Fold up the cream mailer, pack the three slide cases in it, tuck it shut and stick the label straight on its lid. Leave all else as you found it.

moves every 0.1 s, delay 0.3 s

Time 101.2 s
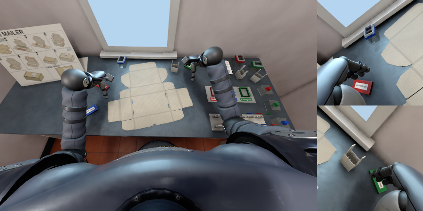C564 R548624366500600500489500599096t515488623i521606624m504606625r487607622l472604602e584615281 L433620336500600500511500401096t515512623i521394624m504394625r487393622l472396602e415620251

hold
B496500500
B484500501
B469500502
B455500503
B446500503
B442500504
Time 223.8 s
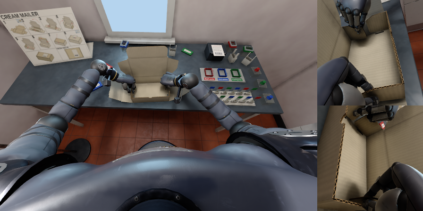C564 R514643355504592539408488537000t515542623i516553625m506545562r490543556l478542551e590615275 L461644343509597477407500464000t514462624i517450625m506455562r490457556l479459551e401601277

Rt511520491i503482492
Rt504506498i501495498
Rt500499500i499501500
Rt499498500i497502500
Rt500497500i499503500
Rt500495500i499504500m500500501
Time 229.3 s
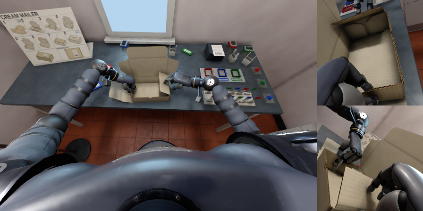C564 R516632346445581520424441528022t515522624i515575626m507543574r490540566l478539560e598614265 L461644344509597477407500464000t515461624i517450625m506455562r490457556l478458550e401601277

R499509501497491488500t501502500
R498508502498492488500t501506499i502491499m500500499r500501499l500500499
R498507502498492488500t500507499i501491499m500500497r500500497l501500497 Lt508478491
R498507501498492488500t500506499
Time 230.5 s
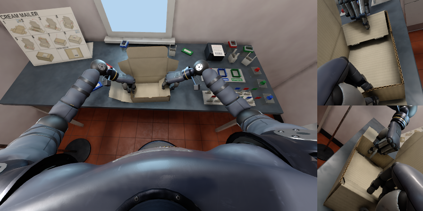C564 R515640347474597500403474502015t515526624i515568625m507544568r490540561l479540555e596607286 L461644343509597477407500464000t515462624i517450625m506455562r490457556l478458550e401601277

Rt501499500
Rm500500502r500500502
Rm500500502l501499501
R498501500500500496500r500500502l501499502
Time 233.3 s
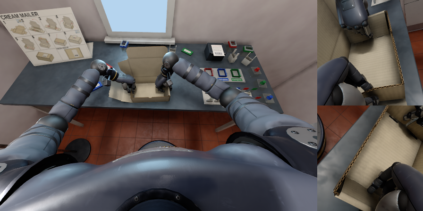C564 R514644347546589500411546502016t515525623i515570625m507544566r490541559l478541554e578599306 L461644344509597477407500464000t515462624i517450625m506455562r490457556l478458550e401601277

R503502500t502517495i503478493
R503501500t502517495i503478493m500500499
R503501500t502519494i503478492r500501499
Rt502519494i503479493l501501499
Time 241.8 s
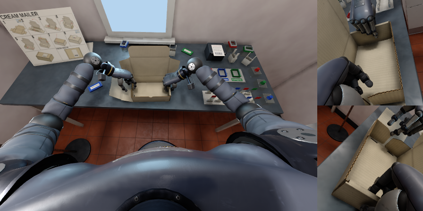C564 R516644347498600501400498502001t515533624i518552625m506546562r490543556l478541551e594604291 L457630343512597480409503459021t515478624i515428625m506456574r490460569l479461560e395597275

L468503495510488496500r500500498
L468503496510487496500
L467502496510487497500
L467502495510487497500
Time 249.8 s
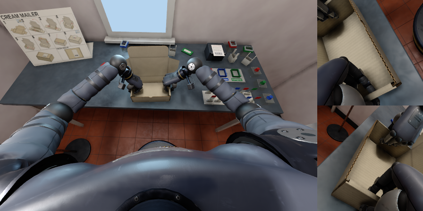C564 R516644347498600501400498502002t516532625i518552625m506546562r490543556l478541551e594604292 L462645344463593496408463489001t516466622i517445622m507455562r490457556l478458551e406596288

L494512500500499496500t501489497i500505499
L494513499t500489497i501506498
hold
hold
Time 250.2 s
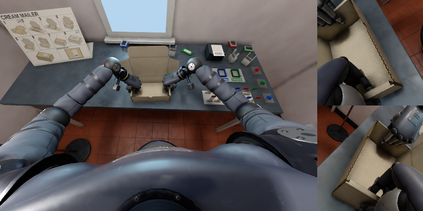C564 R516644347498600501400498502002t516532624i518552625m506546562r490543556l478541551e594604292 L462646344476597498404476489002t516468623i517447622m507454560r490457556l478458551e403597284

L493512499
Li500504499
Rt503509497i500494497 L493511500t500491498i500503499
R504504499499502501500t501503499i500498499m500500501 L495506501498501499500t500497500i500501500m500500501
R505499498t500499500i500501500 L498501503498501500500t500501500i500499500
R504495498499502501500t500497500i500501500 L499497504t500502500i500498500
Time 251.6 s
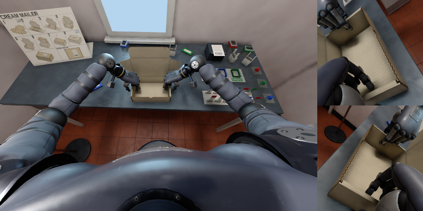C564 R518638346496600500400496505021t516521624i517569625m506545567r490542559l478540553e597603291 L463638344488599498401487490024t516481624i516429625m507455563r490458559l478460553e401596282

R519482499497514506500m500500502r500500502l500500502 L455495508505492501500i500494499r500500502l500500502e475489482
R521490499497516506500r500500502l500500502 L449505509506491501500r500500502
R521492500498516506500r500500502 L448508509506491501500l500500502
R520494501498515506500r500499501 L449509509506490502500r500501501
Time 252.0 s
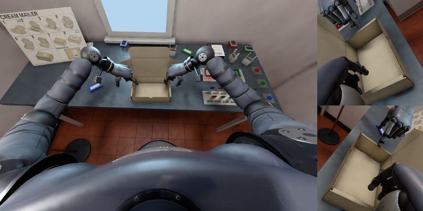C564 R522624345492600499402492516028t516517624i515577625m506544573r490541564l479540557e603599289 L452627347496600503402496483069t515511623i516397624m507457573r490459564l478460557e391592276

R519495501497515506500r500499501 L449508509506490502500l501500501
R518495503497516506500l501499501 L449508509506491501500
R516495505497516506500 L449509509506491501500l501501501
R514495508497516506500 L450509510506490502500
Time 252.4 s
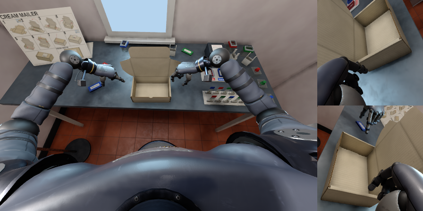C564 R530621345484599498408485536028t516517624i515577625m506544574r490541566l478540559e610598282 L433630351493599511404497471072t515512623i515394624m507457574r490459566l478460559e384590269

R512495510498516506500 L451511510506490502500
R509495513498516506500 L454518510506490502500
R507495515497515506500 L461525510507490502500
R506495517497515506500 L476528508506492501500
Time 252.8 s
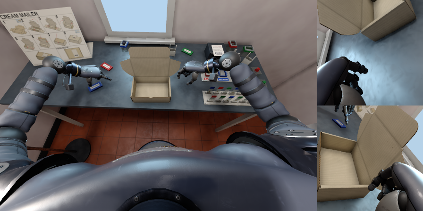C564 R536619348474597499421480557028t516517624i515577625m506544574r490540566l479539560e615597275 L411633355490598518410498457072t515513623i515394624m507457574r490460566l479461560e380588262

R505496518498516506500 L490526505504494501500
R504496519498516506500 L499516503
R503495520497516506500
R503494520497516506500
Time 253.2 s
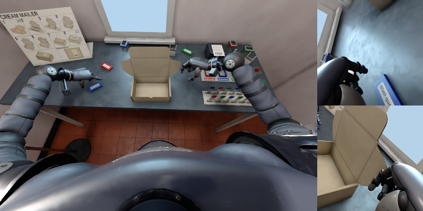C564 R540616355465594503440475576028t516517624i515577625m506544574r490540566l479539560e615598272 L395644360485596525417502444072t515513623i515394624m507457574r490460566l479461560e381591258

R503495518498515505500
R502497511499509503500
R500499504
hold
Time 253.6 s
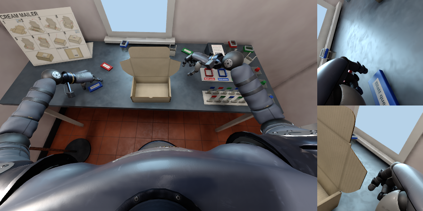C564 R541614363458590508463474589028t516517624i515577625m506544574r490540566l479539560e610602274 L394646360484595526418501443072t515513623i515394624m507457574r490460566l479461560e381592258

hold
L501508500t500496501i500509501
L503515500500499500500t500495502i500510502
L503513500i500509501
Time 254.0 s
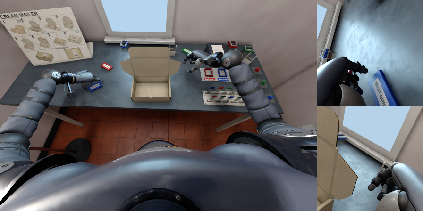C564 R541613366457590510468474591028t516517624i515577625m506544574r490540566l479539560e610602274 L394646360484595526418501443072t515513623i515394624m507457574r490460566l479461560e381592258

Lt500493500i500507500
Lt500495500
Li500501500
Lt500495502i500506501l500500499
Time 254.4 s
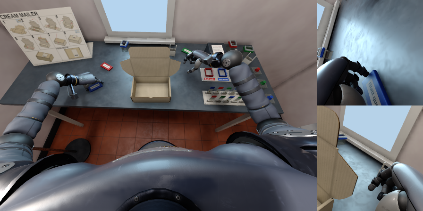C564 R541613366457590510468474591028t516517624i515577625m506544574r490540566l479539560e610602274 L395651360483595526418501442062t515508624i515405625m507457574r490460566l479461560e382593258

Lt500489503i500512502m500500498r500500497l500500498
Lt501484503i501517501m500500497l501500497
Lm500500497r500500497
R500500500 L499497500m500500497r500500497l501499497
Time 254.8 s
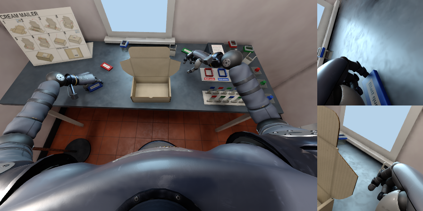C564 R541613366457590510467474591028t516517624i515577625m506544574r490540566l479539560e610602274 L395651360483595526418501442060t515506624i515406625m507457574r490460566l479461559e382593258

L499479500500501500500m500500497r500500497
L500458500500502500500t500485502m500500497r500500497l500500498
L504448500500505500500m500500497r500500497l500500498
L511451498500508500500
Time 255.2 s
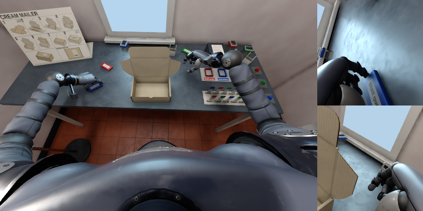C564 R541613365457590510467474591028t516517624i515577625m506544574r490540566l479539560e610602274 L395647360484595526418501443059t516505625i516407626m507457569r490460561l479460555e381592258

L526465497500510500500m500500497r500499498l500499498
L541480496500511499500
L550492495500510499500e504502507
L552497494500509500500m500499498r499499498l500499499
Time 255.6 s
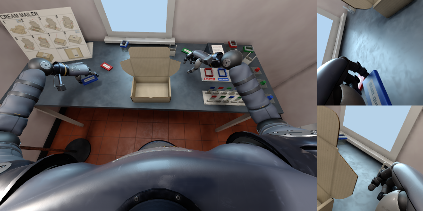C564 R541613366457590510467474591028t516517624i515577625m506544574r490540566l479539560e610602274 L400628359486595528412501452059t515506625i516407626m507457566r491460558l479460553e377586259

L552500493500509500500
L552501493500509500500
L552500494500509500500m500499499r500498499l500499499
L552499494500509499500
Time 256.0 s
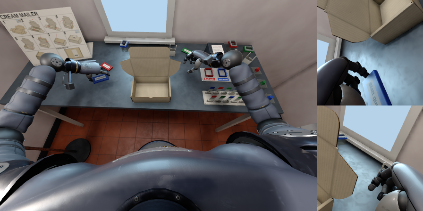C564 R541613366457590510467474591028t516517624i515577625m506544574r490540566l479539560e610602274 L422626357490595530406501465059t515505625i516407626m507456563r490459557l479459552e380588262

L552499494500509499500
L552501494499509500500
L552500494500509500500
L551500494500509499500
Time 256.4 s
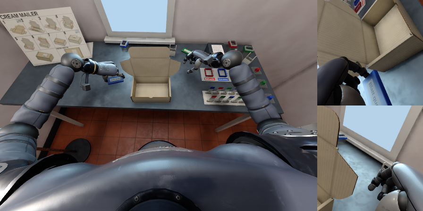C564 R541613365457590510467474591028t516517624i515577625m506544574r490540566l479539560e610602274 L445626354494595530403502477059t515505625i516407626m507455562r490457556l478458551e387593269

L551501493500509499500
L551503494500509500500
L546514494500508500500
L537528495500506500500
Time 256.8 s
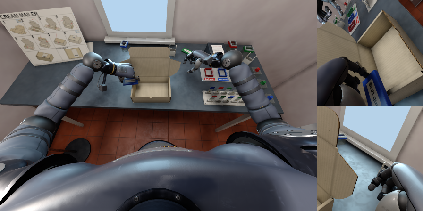C564 R541613365457590510467474591028t516517624i515577625m506544574r490540566l479539560e610602274 L464626352498595530401502489059t515505625i516407626m507455562r490457556l478458551e394596275

L521541497500504499500
L508547499
L501541499
L500529499
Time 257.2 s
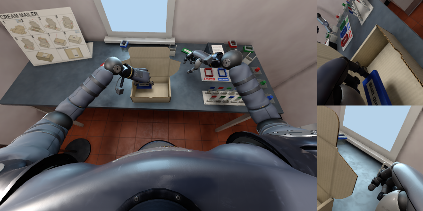C564 R541613365457590510468474591028t516517624i515577625m506544574r490540566l479539560e609602274 L483637350501595530400502500059t515505625i516407625m507455562r490457556l478458551e406602280

L500515500
hold
L499502500
Lt502485503i500515501
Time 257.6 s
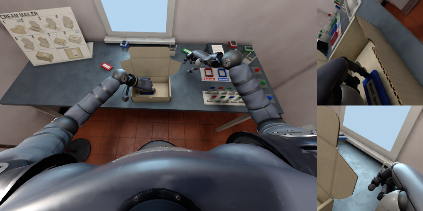C564 R541613366457590510467474591028t516517624i515577625m506544574r490540566l479539560e610602274 L483650350502595531400502500060t515506625i516408626m507455562r490457556l478458551e408606277

L500500500
hold
hold
hold
L500500500
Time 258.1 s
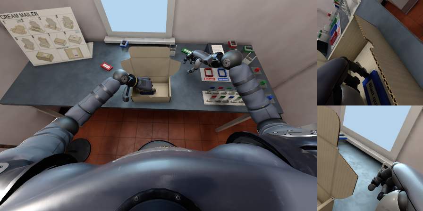C564 R541613366457590510467474591028t516517624i515577625m506544574r490540566l479539560e610602274 L484650350502595531400502500060t514506625i515407626m507455562r490457556l478458551e409606277

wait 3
Lt502486502i501514500
L499501500500500500500t501493502i500507501
L498502500t499500500i500499500
Lt500501499i500498500
Lt500502499i500498500
Lt501503499i500497500
Lt501504499i501491499m500501503r500502502l500501502
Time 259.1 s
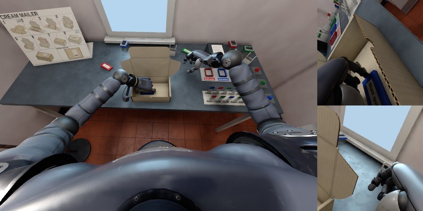C564 R541613366457590510467474591028t516517624i515577625m506544574r490540566l479539560e610602274 L483650350502595531400502500061t515507625i515406626m507455562r490457556l478458551e408606277

Lt501504499i501489497m500502507r500501504l500501503
Lt501504499i500493498m500501509r500503505l501502506
Lt501504499i500499500m500501507r500501506l500501504
Lm500500505l500500503
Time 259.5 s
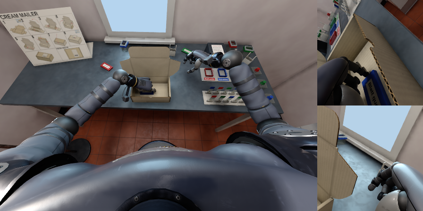C564 R541613365457590510467474591028t516517624i515577625m506544574r490540566l479539560e610602274 L483650350502595531400502500068t514510623i515398625m507456564r490458557l478459552e408606277

Lt501502499r500500504l500500502
Lr500500502
L500499500t501500500r500500502
L500497500t502500500l500500501
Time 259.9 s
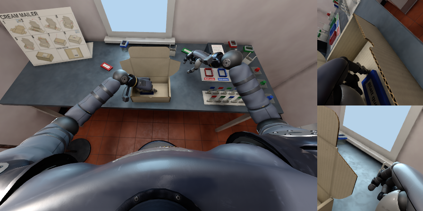C564 R541613365457590510467474591028t516517624i515577625m506544574r490540566l479539560e610602274 L483650350502595531400502500073t515514622i515395624m507457573r490460563l478460557e408606277

L500484500t500499501r500500501
L500464500t499498501
L495451499500499500500l501501501
L488451497501497501500
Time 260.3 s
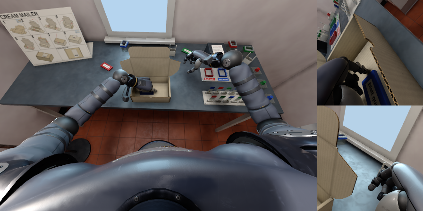C564 R541613365457590510467474591028t516517624i515577625m506544574r490540566l479539560e610602274 L483649349502595530400502500073t516514622i515395624m507457574r490460565l478460558e408605278

L475462494502494501500
L461476491502491501500
L452489489502489502500
L449497488503489502500
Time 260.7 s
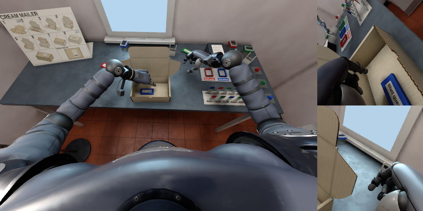C564 R541613365457590510467474591028t516517624i515577625m506544574r490540566l479539560e610602274 L480630349500595532400501497072t515512623i515395624m507457574r490460566l479461559e401599279

L449501489503488502500
L449502492503488502500
L450501500503488502500
L450501508504488502500
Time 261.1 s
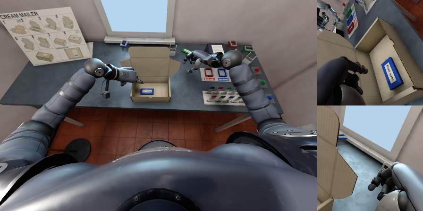C564 R541613365457590510467474591028t516517624i515577625m506544574r490540566l479539560e610602274 L459626344493593535402499482071t515512623i515395624m507457574r490460566l479461559e387595265

L452501517504487502500
L456502525503487502500
L462503533503488502500
L467504540504488502500
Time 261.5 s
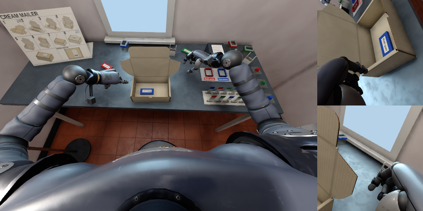C564 R541613366457590510467474591028t516517624i515577625m506544574r490540566l479539560e610602274 L437626346484591538407498464071t515512623i515395624m507457574r490460566l479461559e378589255

L474506544504488503500
L480509547503488503500
L485511549503488502500
L489511550504488502500
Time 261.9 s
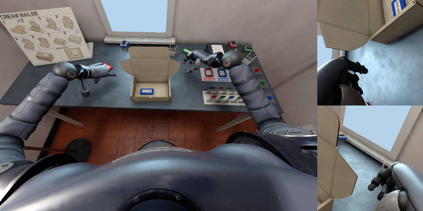C564 R541613365457590510468474591028t516517624i515577625m506544574r490540566l479539560e610602274 L421627360474589538415498447071t515512623i515395624m507457574r490460566l479461559e381591261

L490512550504488502500
L491513550504488503500
L490517548504488503500
L488524544505487503500
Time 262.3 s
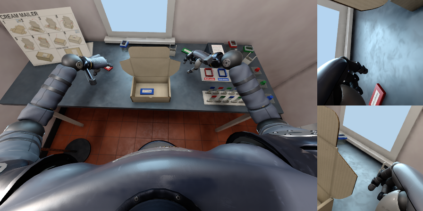C564 R541613365457590510468474591028t516517624i515577625m506544574r490540566l479539560e610602274 L414632381465586537426499433071t515512623i515395624m507457574r490460566l479461559e392594275

L488527532504489502500
L491527517503492502500
L495518507502495501500
L499508502
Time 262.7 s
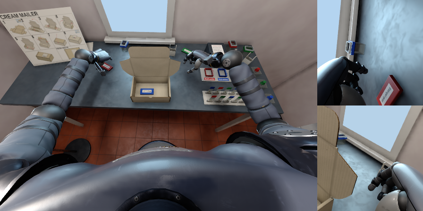C564 R541613365457590510468474591028t516517624i515577625m506544574r490540566l479539560e610602274 L409639399457584534438500422071t515512623i515395624m507457574r490460566l479461559e403594286

L500501500
hold
L500500500i500503501
L499503500t500496501i500509501
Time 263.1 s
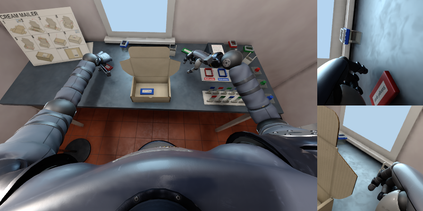C564 R541613365457590510467474591028t516517624i515577625m506544574r490540566l479539560e610602274 L406647403453582532444501417071t515512623i515395624m507457574r490460566l479461559e409594291

L497509500i500509501
L497510500500499500500i500507500
Lt500493500i500506500
Li500507500
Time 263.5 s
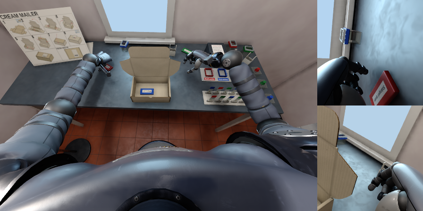C564 R541613365457590510467474591028t516517624i515577625m506544574r490540566l479539560e610602274 L406647403453582533444501417069t515511623i515399625m507457574r490460566l479461559e409594291

Lt500494500i500507500
L500500500t500494500i500506500
Lt500494500i500507500
Lt500494500i500506500
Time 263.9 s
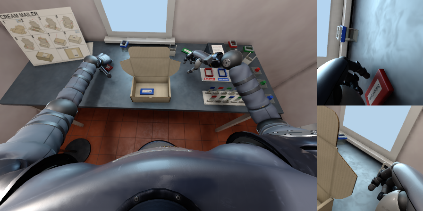C564 R541613365457590510467474591028t516517624i515577625m506544574r490540566l479539560e610602274 L405650403453582532445501416054t515502624i515410625m507457574r490460566l479461559e410594291

Lt500494500i500506500
L500501500t500494500i500506500
L500503500t500495500i500505500
L500504500t500495500i500505500
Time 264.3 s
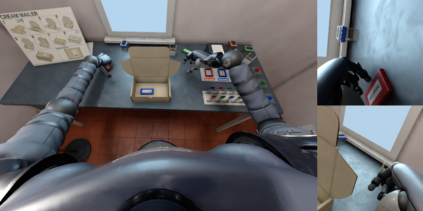C564 R541613365457590510467474591028t516517624i515577625m506544574r490540566l479539560e610602274 L405650403453582532445501416045t515497624i515417625m507457574r490460566l479461559e410594291

Lt500495500i500505500
Lt501495500
Lt501495500i500504500
Lt501495500i500504500
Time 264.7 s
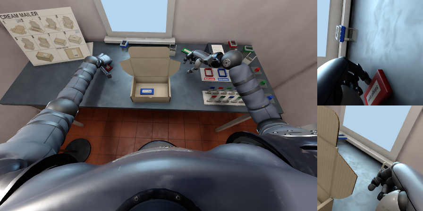C564 R541613366457590510467474591028t516517624i515577625m506544574r490540566l479539560e610602274 L405651404453582532445501416035t514490624i515424625m507457574r490460566l479461559e411594291

Lt501495500i500504500
Lt501495500i500504500
Lt501498500i500501500
Lt502493500i501507499m500500499r500500499l500500499
Lt502488499i502512498m500500497r500500497l500500497
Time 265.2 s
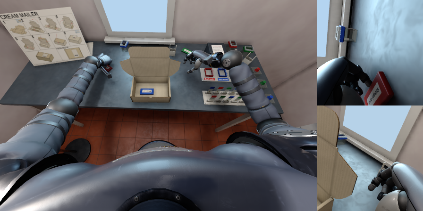C564 R541613366457590510467474591028t516517624i515577625m506544574r490540566l479539560e610602274 L405651404453582532445501416027t514485624i515428625m507457574r490460566l479461559e411594291

Lt502485498i502514497l501500497
Lt502484497i502515496m500500497r500500497
Lt502484497m500500497r500500497l501499498
Lm500500497l500500498
Lm500500497r500500497l500500498
L502489496m500500497r500500497l500500498
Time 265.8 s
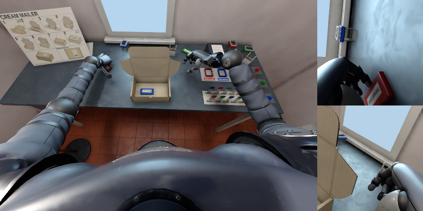C564 R541613366457590510467474591028t516517624i515577625m506544574r490540566l479539560e610602274 L405651404453582532445501416025t514483624i515430625m507457570r490460562l479461556e411594291

L506471491500499500500
L512462481501497500500t501487498i501513497m500500497r500499498l500499498
L518468469500495500500t501488499i501511498r500499498
L523476461500494500500t501487498i501513497m500499498
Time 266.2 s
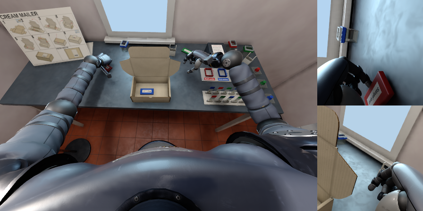C564 R541613365457590510467474591028t516517624i515577625m506544574r490540566l479539560e610602274 L406645401453582532445501416025t515483624i515430625m507457566r491460559l479460553e408595288

L524478460500494500500t501485498i502514497r499499499l500499499
L524481459500493500500t501484498i502515497m500499499
L524482459499492500500m500499499r499499499l500499499
L521485457499490500500r500499499
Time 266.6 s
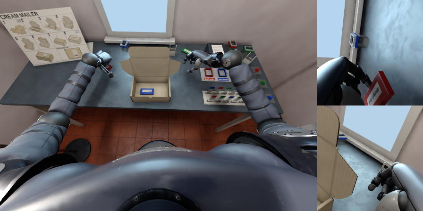C564 R541613365457590510467474591028t516517624i515577625m506544574r490540566l479539560e610602274 L415633387450582529452502412026t515483624i515430625m507456563r490459557l479459552e402601277

L518488455499488500500i502516496r500498499
L519493456500486500500
L525497460500485500500
L535500471499486500500
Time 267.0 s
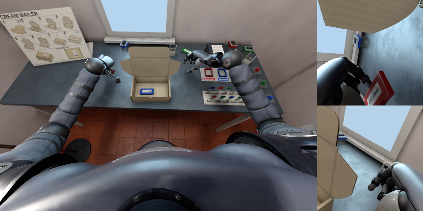C564 R541613365457590510467474591028t516517624i515577625m506544574r490540566l479539560e610602274 L423627371447582523462502407026t515483625i515429626m507455563r490458556l478458551e401605271

L546501483499490501500
L552500492499493501500
L553500496499494500500t500487498i502513497
L552500497499494500500t500485497i502515496
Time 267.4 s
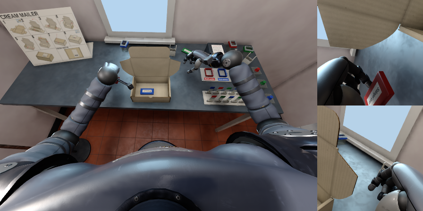C564 R541613366457590510467474591028t516517624i515577625m506544574r490540566l479539560e610602274 L438626355444582512483502402026t515483625i515430625m507455562r490457556l478458551e412613268

L552500496500495500500t500490499i501510498
L552500496500495500500t500493499i500507499m500500501
L551501496500495500500i501507499r500500501l500500501e542497514
L548507496500496500500t501491499i501508499m500500502e536495512
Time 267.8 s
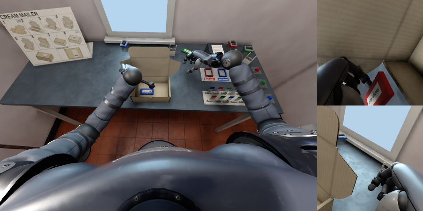C564 R541613365457590510467474591028t516517624i515577625m506544574r490540566l479539560e610602274 L460626353443582506491501400026t514484624i515430625m507455562r490457556l478458551e431616275

L542517496500496500500r500501501e523493512
L529530497t501492499e508493511
L513542498t500491499i501509498e499499501
L503543499t500489498i501511497m500500499r500499499e498505492
